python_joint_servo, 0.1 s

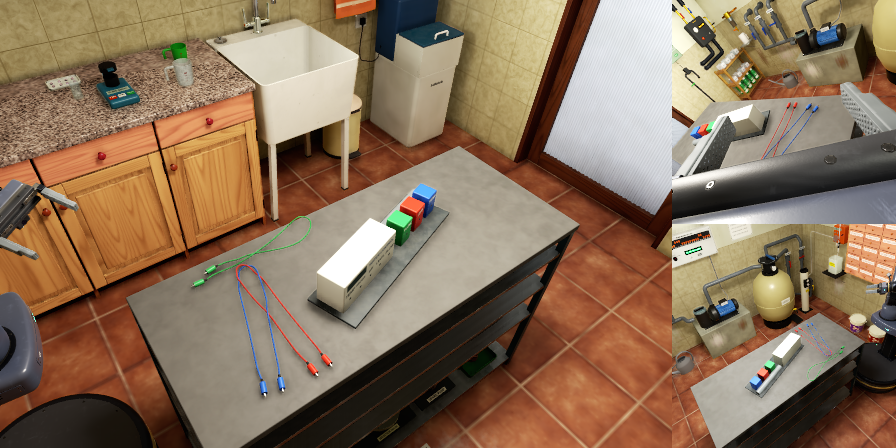R joints -40 -20 126 -78 86 -60, 324 -63 1250, 63 -74 -22, -77 -59 -23, 110. Torso joints 535. Base. Camera 434 -934 1929, 39 62 -69, 86 -51 2
arm.servo_j([-0.691, -0.352, 2.207, -1.365, 1.495, -1.056])
arm.gripper.move(0.110)
torso.move(0.535)
base.move(0.000, 0.000, 0.000)

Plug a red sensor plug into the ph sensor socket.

base.move(-0.001, -0.055, 0.096)
